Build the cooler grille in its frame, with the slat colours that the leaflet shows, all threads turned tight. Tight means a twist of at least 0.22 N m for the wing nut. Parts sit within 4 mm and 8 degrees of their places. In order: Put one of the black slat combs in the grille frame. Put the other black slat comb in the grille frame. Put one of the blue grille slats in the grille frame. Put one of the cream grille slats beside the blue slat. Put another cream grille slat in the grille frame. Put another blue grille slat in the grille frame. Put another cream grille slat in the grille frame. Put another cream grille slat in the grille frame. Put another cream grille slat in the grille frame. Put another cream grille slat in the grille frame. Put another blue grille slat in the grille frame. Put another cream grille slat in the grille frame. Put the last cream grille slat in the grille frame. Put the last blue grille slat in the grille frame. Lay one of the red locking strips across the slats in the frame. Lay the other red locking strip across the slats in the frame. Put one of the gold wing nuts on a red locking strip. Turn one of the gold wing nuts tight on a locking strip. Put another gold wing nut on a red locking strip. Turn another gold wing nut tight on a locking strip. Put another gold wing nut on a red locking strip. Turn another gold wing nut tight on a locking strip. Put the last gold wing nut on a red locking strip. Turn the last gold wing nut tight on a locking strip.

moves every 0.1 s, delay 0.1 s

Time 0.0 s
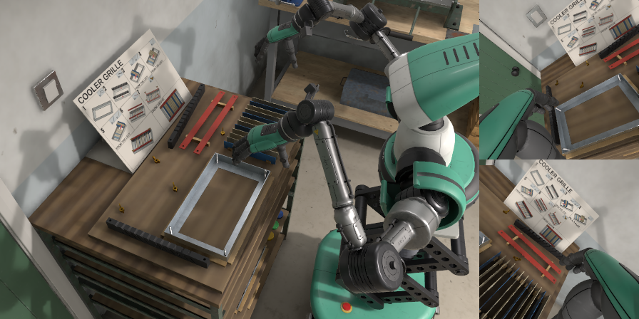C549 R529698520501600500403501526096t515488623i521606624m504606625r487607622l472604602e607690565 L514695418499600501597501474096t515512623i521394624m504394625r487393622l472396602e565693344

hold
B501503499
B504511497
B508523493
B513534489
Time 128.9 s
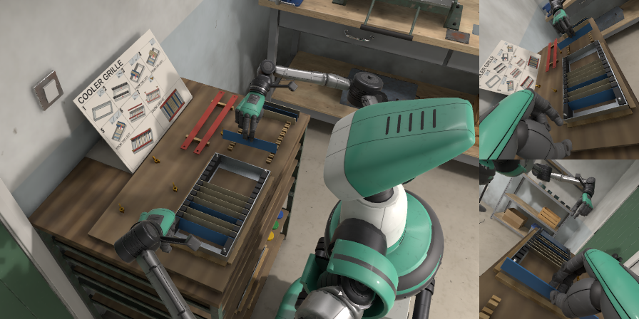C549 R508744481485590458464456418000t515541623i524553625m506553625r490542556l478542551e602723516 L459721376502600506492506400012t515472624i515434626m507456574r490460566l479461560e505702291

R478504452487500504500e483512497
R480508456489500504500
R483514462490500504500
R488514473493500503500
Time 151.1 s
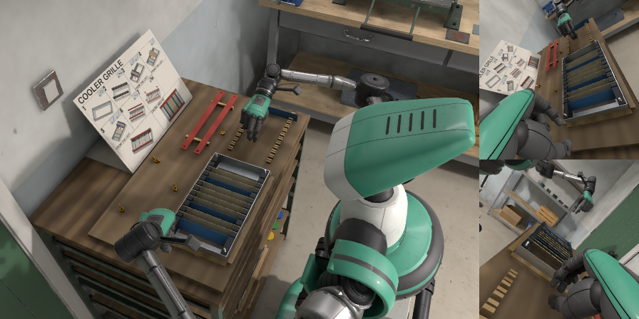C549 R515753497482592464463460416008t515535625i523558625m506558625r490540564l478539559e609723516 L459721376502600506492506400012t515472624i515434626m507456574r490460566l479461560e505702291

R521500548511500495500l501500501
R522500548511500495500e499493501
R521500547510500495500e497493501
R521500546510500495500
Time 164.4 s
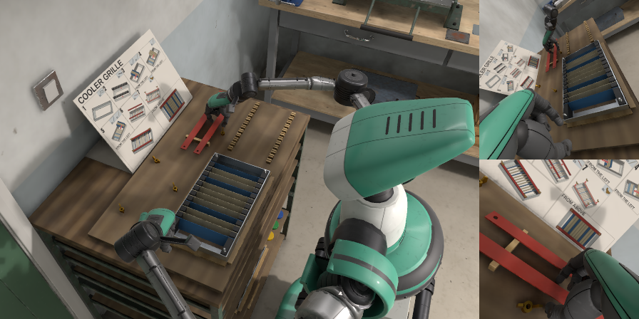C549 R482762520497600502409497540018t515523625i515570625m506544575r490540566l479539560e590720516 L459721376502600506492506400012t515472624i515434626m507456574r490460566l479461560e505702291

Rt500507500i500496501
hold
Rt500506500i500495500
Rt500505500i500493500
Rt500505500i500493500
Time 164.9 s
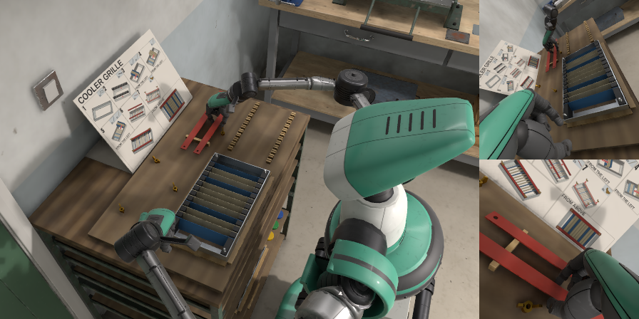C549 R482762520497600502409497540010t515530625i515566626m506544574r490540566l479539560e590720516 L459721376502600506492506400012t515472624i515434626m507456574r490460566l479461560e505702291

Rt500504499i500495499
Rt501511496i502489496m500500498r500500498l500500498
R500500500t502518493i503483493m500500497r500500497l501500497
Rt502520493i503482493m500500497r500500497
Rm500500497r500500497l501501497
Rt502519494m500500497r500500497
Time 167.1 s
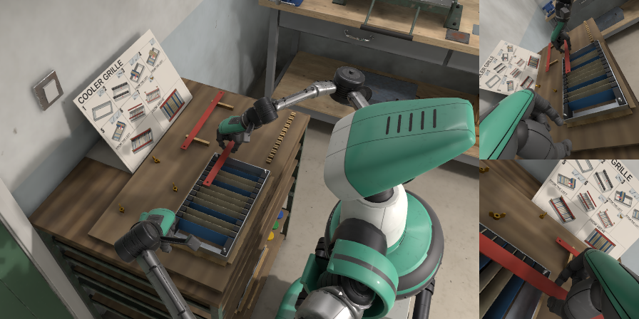C549 R494752472497600501409497540007t515531624i515563625m507545563r490543556l478542551e583717514 L459721376502600506492506400012t515472624i515434626m507456574r490460566l479461560e505702291

R513500447e470498491
R513499447
R513498447
R514499446
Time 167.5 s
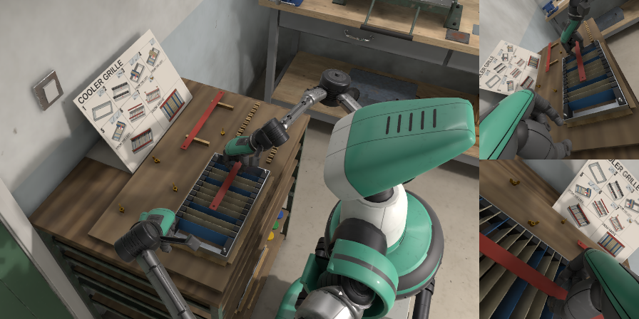C549 R499752451497600501409497540007t515531624i515563625m507545563r490543556l478542551e569717509 L459721376502600506492506400012t515472624i515434626m507456574r490460566l479461560e505702291

R513500448
R512500450e460490474
R510500458e468479477
R508500471e479476483
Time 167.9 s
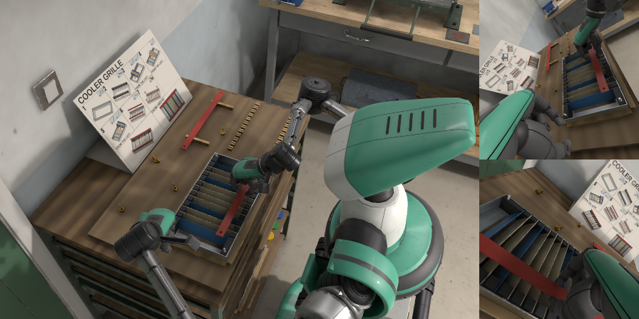C549 R504752430498600501408497540007t515531624i515563625m507545563r490543556l478542551e553713499 L459721376502600506492506400012t515472624i515434626m507456574r490460566l479461560e505702291

R505501485e490483491
Re497492497
R500499499
hold
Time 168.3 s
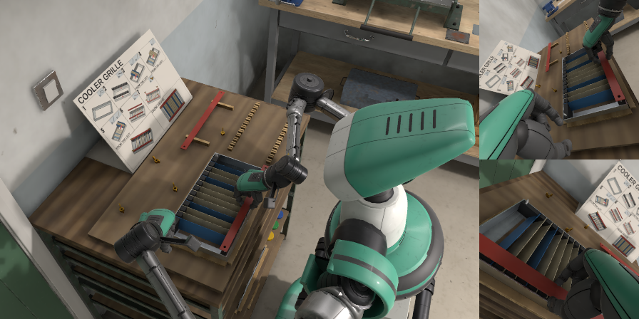C549 R506752424498600501409498540007t515531624i515563625m507545563r490543556l478542551e551709496 L459721376502600506492506400012t515472624i515434626m507456574r490460566l479461560e505702291

R500499500
hold
R500501501
R500502501499499500500
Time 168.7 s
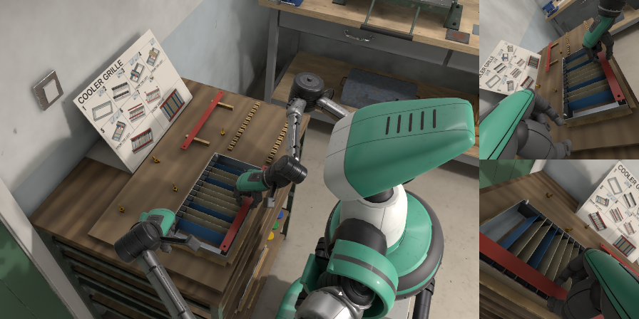C549 R506752424498600501408498540007t515531624i515563625m507545563r490543556l478542551e551709496 L459721376502600506492506400012t515472624i515434626m507456574r490460566l479461560e505702291

R500503501
R500503500
R500503499
R500502499
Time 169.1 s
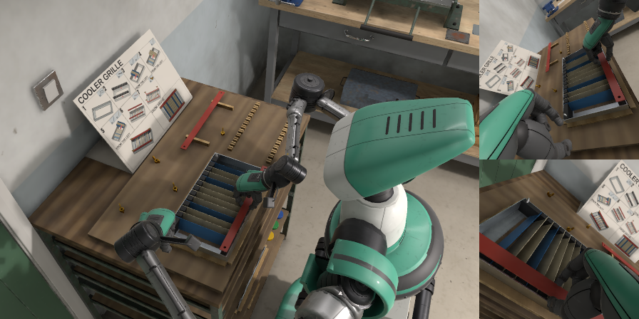C549 R506754424498600500408498540007t515531624i515563625m507545563r490543556l478542551e551710497 L459721376502600506492506400012t515472624i515434626m507456574r490460566l479461560e505702291

R500502500
R501502500
R501503500
R500503500
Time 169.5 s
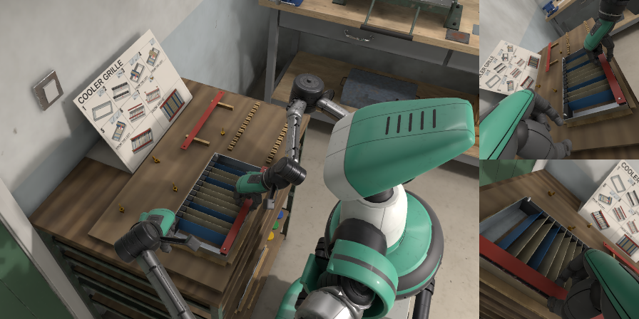C549 R506755424498600500408498540007t515531624i515563625m507545563r490543556l478542551e551711497 L459721376502600506492506400012t515472624i515434626m507456574r490460566l479461560e505702291

R500504500
R500504500
R500499500
hold
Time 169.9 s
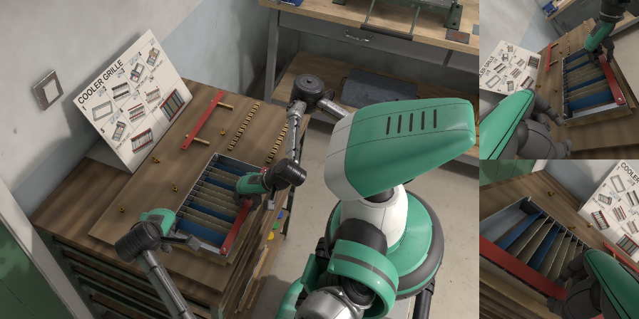C549 R506756424498600500408498540008t515531624i515562625m507545563r490543556l478542551e551711497 L459721376502600506492506400012t515472624i515434626m507456574r490460566l479461560e505702291

hold
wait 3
R501501500
R501502500
R501504500499500500500
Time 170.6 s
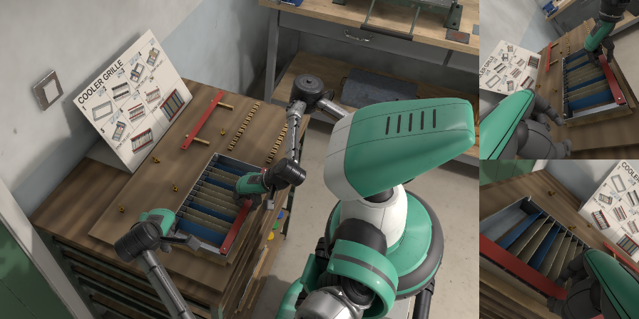C549 R506756424498600500408498540008t515531624i515562625m507545563r490543556l478542551e551711497 L459721376502600506492506400012t515472624i515434626m507456574r490460566l479461560e505702291

R501505501
R502505501499500500500
R501505500
hold
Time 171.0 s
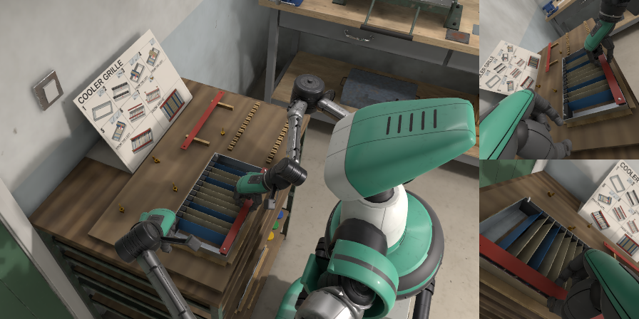C549 R506756424496600499408497540008t515531624i515562625m507545563r490543556l478542551e552712498 L459721376502600506492506400012t515472624i515434626m507456574r490460566l479461560e505702291

hold
Rt501514495i502488496
R501504500t500505499i500496499
R501503500t500499500i500501500
R501502500t500499500i500501500
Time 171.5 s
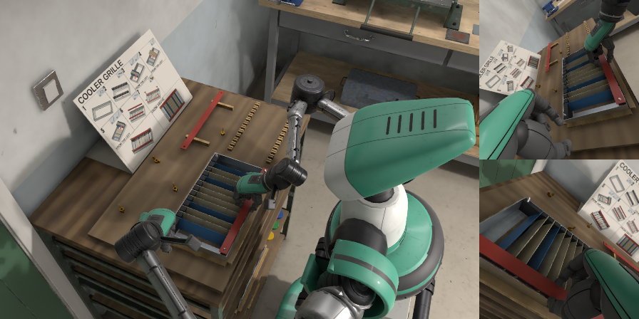C549 R506756424496600499408497540009t515530625i515563625m507545563r490543556l478542551e552712498 L459721376502600506492506400012t515472624i515434626m507456574r490460566l479461560e505702291

Rt500499500i500502500
R501500501t500499499i500503500
R501497501t500495500i500506501m500500502r500499501l500499501
R500492502i499507501m500501504r500499502l500500503
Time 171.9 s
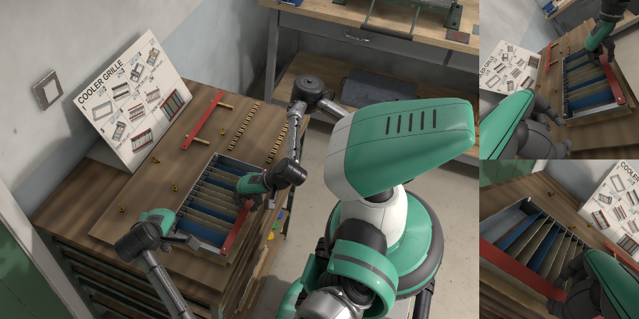C549 R506756424497600499408498540012t515528624i515565625m507545563r490543556l478542551e552712498 L459721376502600506492506400012t515472624i515434626m507456574r490460566l479461560e505702291

R497486507t500497500i500504500m500498507r500498506l500499504
R494483516i500501500m500498508r500499504l501497504
R490486530i500499500m500499504r500497504l501498505
R486492542m500500502r500498503
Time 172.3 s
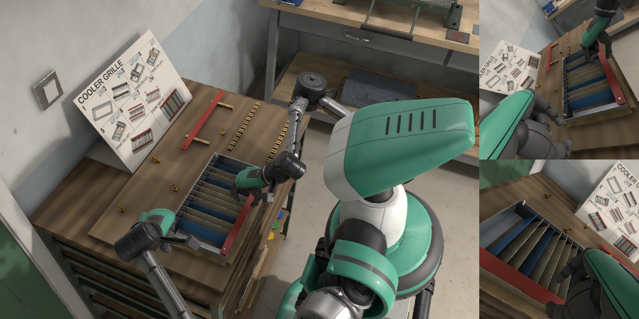C549 R504750429497600499408498540017t515524624i515570625m507543571r490541561l478539556e557710502 L459721376502600506492506400012t515472624i515434626m507456574r490460566l479461560e505702291

R483498549501500500500m500500502r500499503e536500523
R482499552l500500502
R481499552r500501502
R482500551
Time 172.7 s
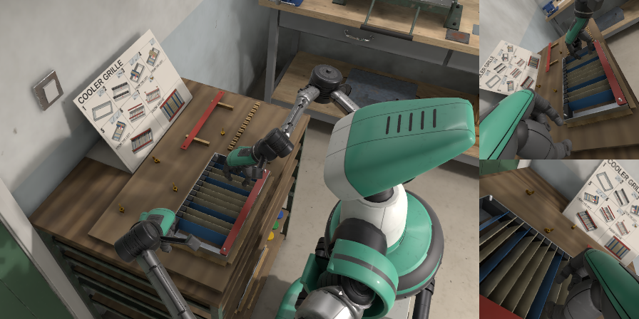C549 R497749449498600500408498540017t515524624i515569625m507543573r490539564l478539559e571711510 L459721376502600506492506400012t515472624i515434626m507456574r490460566l479461560e505702291

R482500551
R482500552
R482500552r500500501
R482501552501500500500e514500504
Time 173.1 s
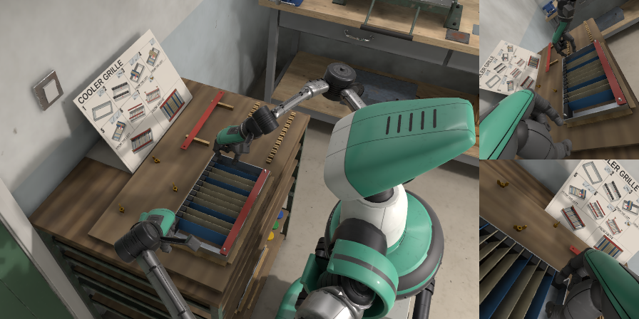C549 R489749470497600499408498539017t515524624i515569625m507543573r490540566l478539560e581712514 L459721376502600506492506400012t515472624i515434626m507456574r490460566l479461560e505702291

R482504551e511499503
R482505551
R482506551
R482507551
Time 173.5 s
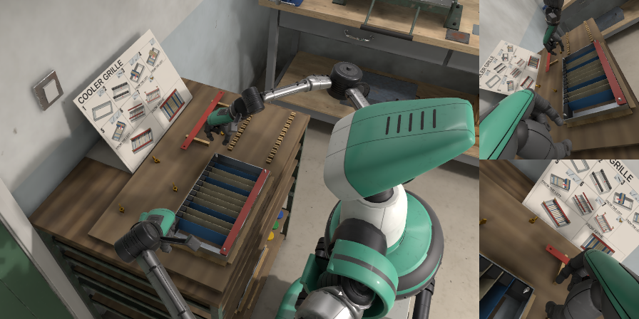C549 R483751489498600500408498539017t515524624i515569625m507543573r490540566l478539560e584712515 L459721376502600506492506400012t515472624i515434626m507456574r490460566l479461560e505702291

R482507551501501500500
R482507550
R482506548
R484507545
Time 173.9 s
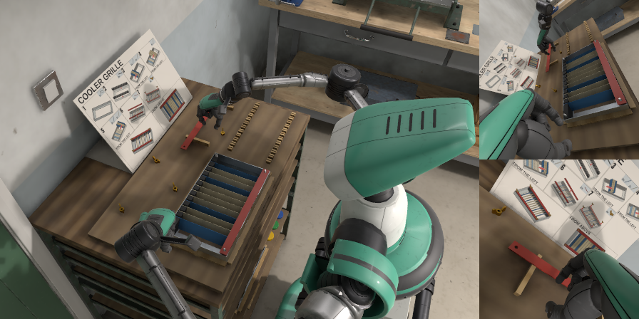C549 R475753510498600501408498540017t515524624i515569625m507543573r490540566l478539560e582714514 L459721376502600506492506400012t515472624i515434626m507456574r490460566l479461560e505702291

R488505534
R492503522
R496500510
hold
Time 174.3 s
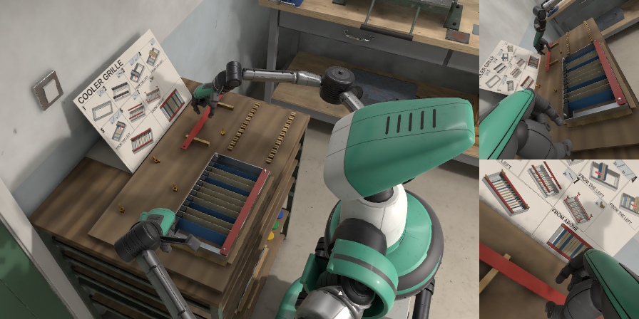C549 R470756525498600501408498540017t515524624i515569625m507543573r490540566l478539560e578715513 L459721376502600506492506400012t515472624i515434626m507456574r490460566l479461560e505702291

hold
R500500499
hold
hold
R500502499
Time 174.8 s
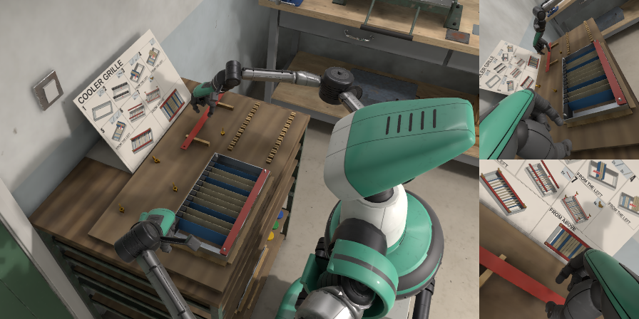C549 R469756526498600501408497540017t515524624i515569625m507543573r490540566l478539560e577715513 L459721376502600506492506400012t515472624i515434626m507456574r490460566l479461560e505702291

R501504499501499500500e501498501
R501509499e502499501
R501512499500499500500
R500512499
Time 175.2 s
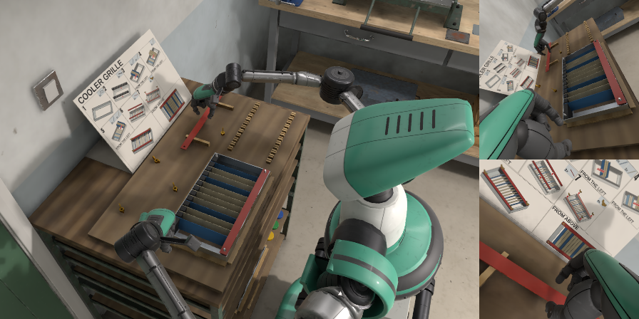C549 R469758525498600502408497539017t515524624i515569625m507543573r490540566l478539560e578715513 L459721376502600506492506400012t515472624i515434626m507456574r490460566l479461560e505702291

R501510500
R500505500
R500502500
R500500500
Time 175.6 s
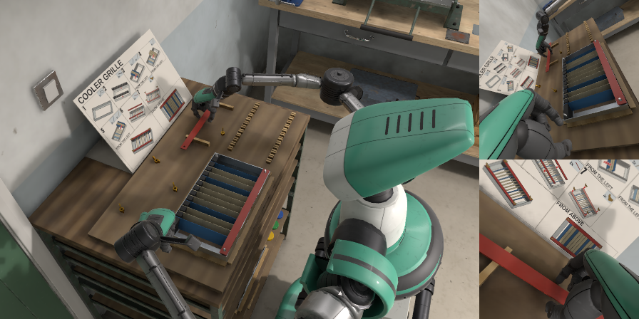C549 R469762525498600501408497539017t515524624i515569625m507543573r490540566l478539560e578717513 L459721376502600506492506400012t515472624i515434626m507456574r490460566l479461560e505702291

Rt500502500i500498500
Rt500505500i500496500
Ri500495500
Rt500504500i500495500
Rt500504500i500495500
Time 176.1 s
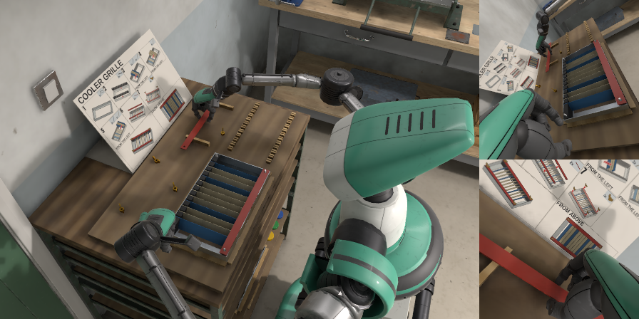C549 R469762525498600501408497539011t515529624i515565625m507543573r490540566l478539560e578717513 L459721376502600506492506400012t515472624i515434626m507456574r490460566l479461560e505702291

Ri500495500
Rt500503499i500496499
Rt501510497i502489496m500500498r500501498l501500498
Rt502517495i503483494m500500497r500500497
Rt502518494i503483494m500500497r500500497l501500497
Rt502519494i503483494m500500497r500500497
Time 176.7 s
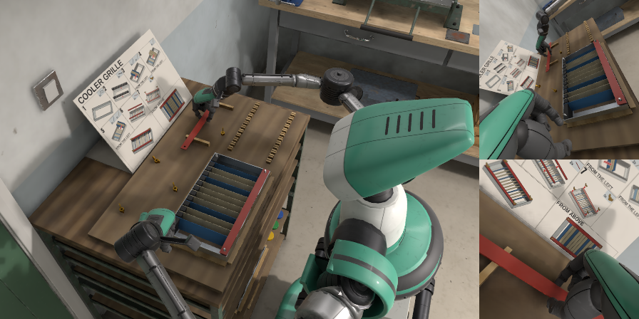C549 R469762525498600501408497539008t515530624i516562625m507543572r490540565l479539558e578717513 L459721376502600506492506400012t515472624i515434626m507456574r490460566l479461560e505702291

Rm500500497r500500497l501500497
Rm500500497r500500497
Rm500500497r500500497l500500498
Rm500500497r500500497l500500498
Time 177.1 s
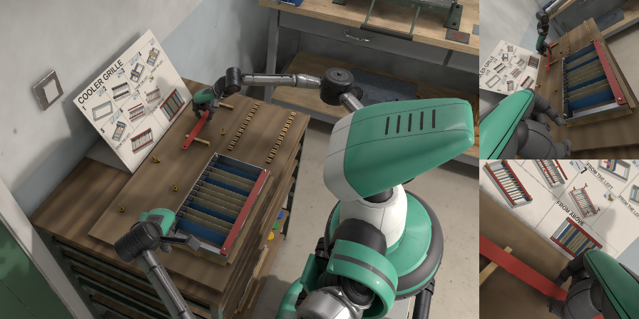C549 R469762525498600501408497539007t515531624i516562625m507543568r490540561l479539555e578717513 L459721376502600506492506400012t515472624i515434626m507456574r490460566l479461560e505702291

hold
R500496499m500500497r500501498l500501498
R500492496
R500487486
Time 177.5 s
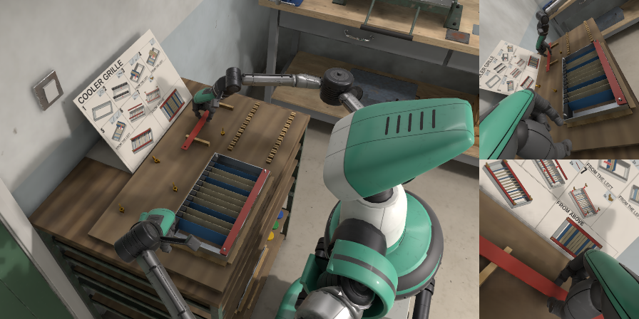C549 R469762525498600501408497539007t515531624i516562625m507543565r491540558l479540553e578717513 L459721376502600506492506400012t515472624i515434626m507456574r490460566l479461560e505702291

R500486474m500502499r499501499l500501499
R499487461
R498491452
R498494448r500502499l500501499e492496497
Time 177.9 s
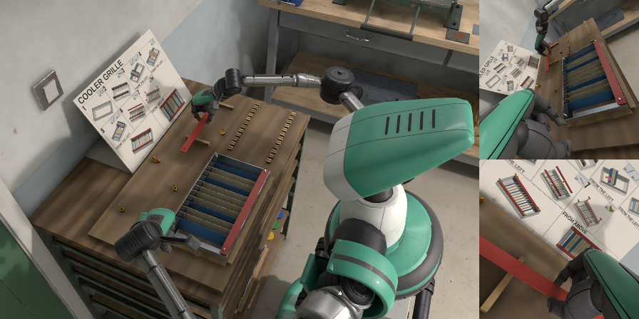C549 R469757513498600502408497539008t515531624i516562625m507545563r490541557l478541551e577715513 L459721376502600506492506400012t515472624i515434626m507456574r490460566l479461560e505702291

R498494447e487495495
R498494447e485495494
R498495447e483497493
R498495448e481497492
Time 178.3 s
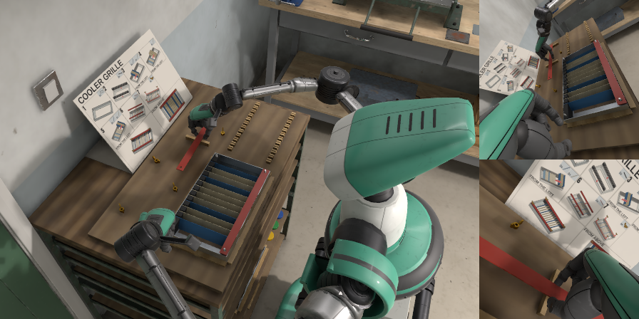C549 R468755494498600502408497539008t515531624i516562625m507545563r490543556l478542551e573714511 L459721376502600506492506400012t515472624i515434626m507456574r490460566l479461560e505702291

R498494447e479497490
R499494447500501500500e476497487
R499494447e475496485
R498495448e473496483
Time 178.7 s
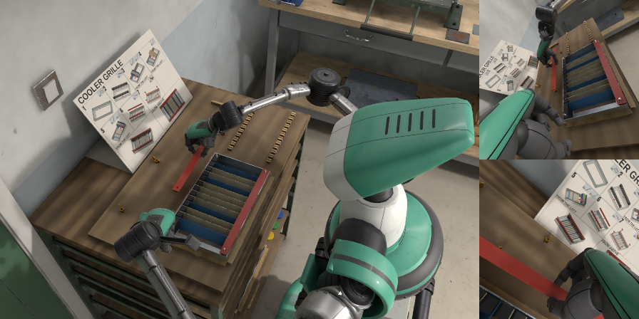C549 R468753470498600502408497540008t515531624i516562625m507545563r490543556l478542551e562712505 L459721376502600506492506400012t515472624i515434626m507456574r490460566l479461560e505702291

R498496448e473497481
R498498450e474498480
R499500455e476498479
R500502468e483500485
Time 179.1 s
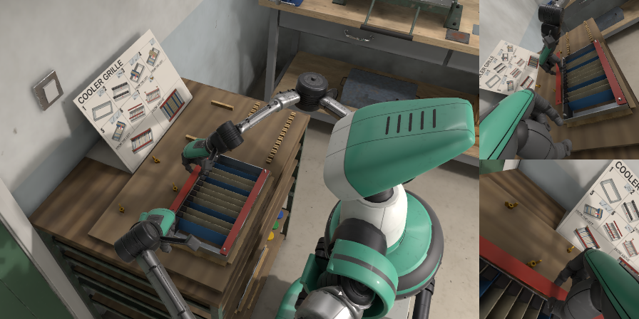C549 R467752449498600502408497540008t515531624i516562625m507545563r490543556l478542551e551711497 L459721376502600506492506400012t515472624i515434626m507456574r490460566l479461560e505702291

R500501481e490500491
R500501492
R500500497499500500500
R500499500
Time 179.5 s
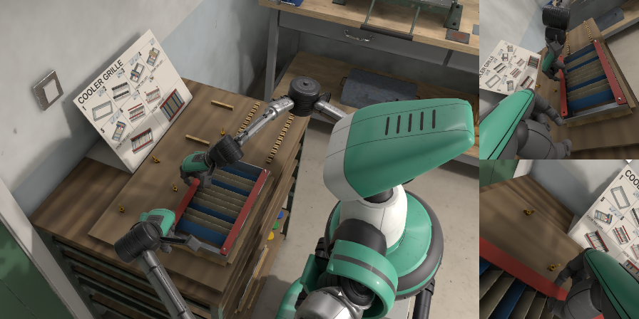C549 R467753441498600502408497540008t515531624i516562625m507545563r490543556l478542551e548711494 L459721376502600506492506400012t515472624i515434626m507456574r490460566l479461560e505702291

hold
Rt503518494
R500499500500501500500
R500499500501502500500
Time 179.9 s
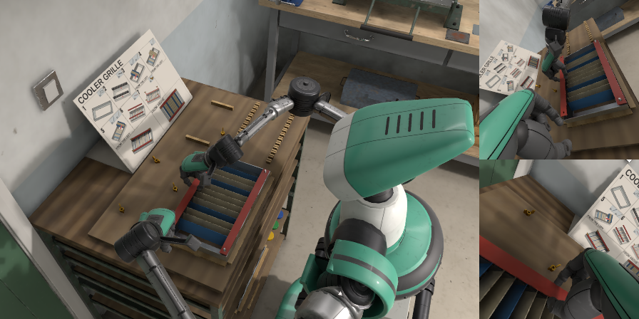C549 R467753441498600501408498540008t515531624i516562625m507545563r490543556l478542551e548711494 L459721376502600506492506400012t515472624i515434626m507456574r490460566l479461560e505702291

R501499500501502500500
R501499500501502499500
R500500500
R500502500500501500500
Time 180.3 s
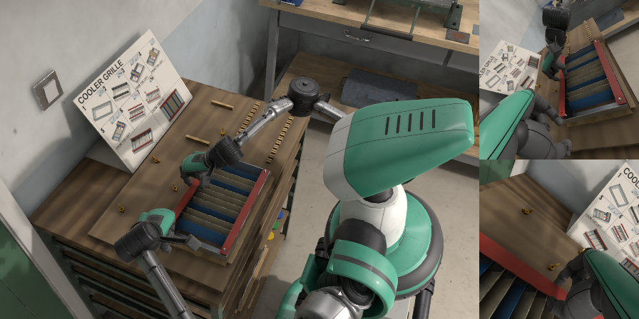C549 R467753442499600502410498543008t516531624i516562625m507545563r490543556l478542551e547711493 L459721376502600506492506400012t515472624i515434626m507456574r490460566l479461560e505702291

R500503500
R501503500
R501503500
R501503500
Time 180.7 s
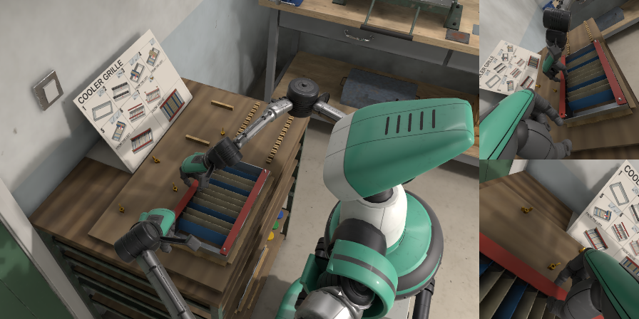C549 R467754442499600502410498543008t516531624i516562625m507545563r490543556l478542551e548712494 L459721376502600506492506400012t515472624i515434626m507456574r490460566l479461560e505702291

R500503500
R500499500
hold
hold
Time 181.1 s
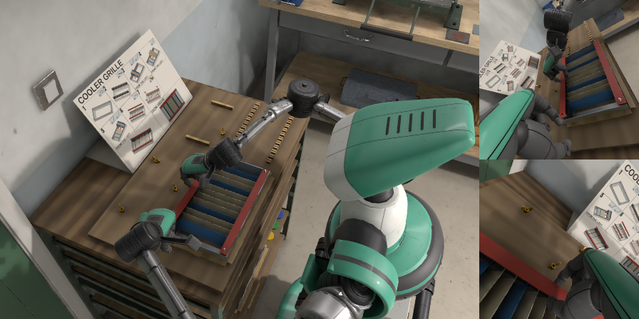C549 R467754442499600502410498543008t516531624i516562625m507545563r490543556l478542551e548712494 L459721376502600506492506400012t515472624i515434626m507456574r490460566l479461560e505702291

hold
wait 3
R500499500
R500497500
R500497500500499500500
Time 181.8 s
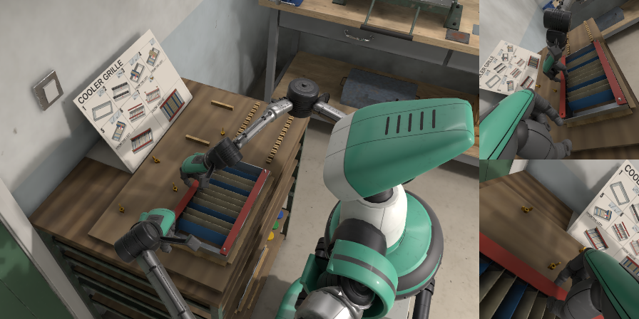C549 R467754442499600502410498543008t516531624i516562625m507545563r490543556l478542551e548712493 L459721376502600506492506400012t515472624i515434626m507456574r490460566l479461560e505702291

R500497500
R501498500500499500500
R501498500500498500500
hold
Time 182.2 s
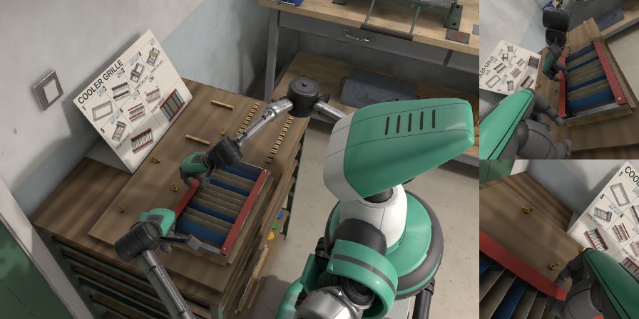C549 R467753442499600502409498541008t516531624i516562625m507545563r490543556l478542551e548712494 L459721376502600506492506400012t515472624i515434626m507456574r490460566l479461560e505702291

hold
R500499499500499500500
hold
R500499500
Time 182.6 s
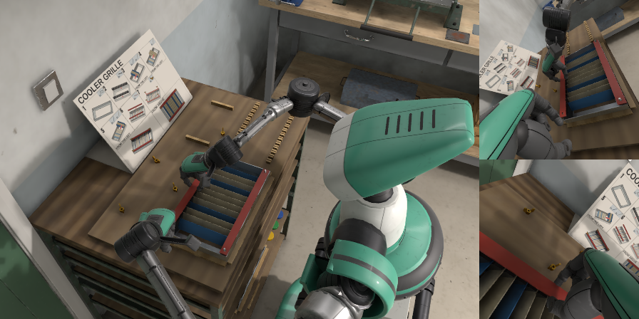C549 R467753441499600502408498540008t516531624i516562625m507545563r490543556l478542551e548712494 L459721376502600506492506400012t515472624i515434626m507456574r490460566l479461560e505702291

hold
hold
hold
R500500500
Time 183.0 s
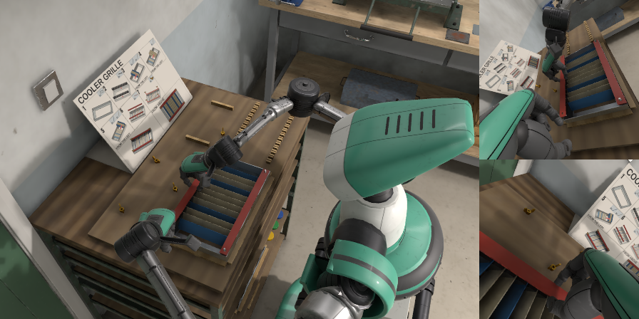C549 R467753442499600502408498540008t516531624i516562625m507545563r490543556l478542551e548712494 L459721376502600506492506400012t515472624i515434626m507456574r490460566l479461560e505702291

R500501501
R501502501500499500500
R501502500
R501502500
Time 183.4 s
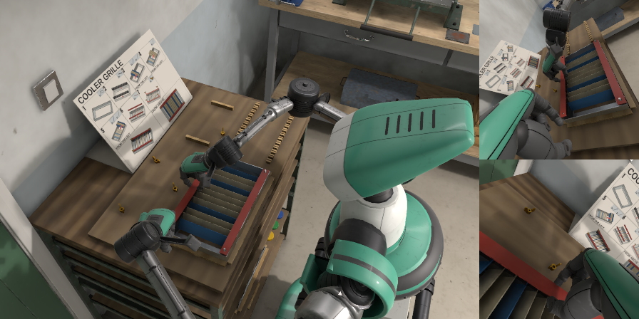C549 R467754442499600502408498539008t516531624i516562625m507545563r490543556l478542551e548712494 L459721376502600506492506400012t515472624i515434626m507456574r490460566l479461560e505702291

R500502500
R500503500
R500502500
R501501500
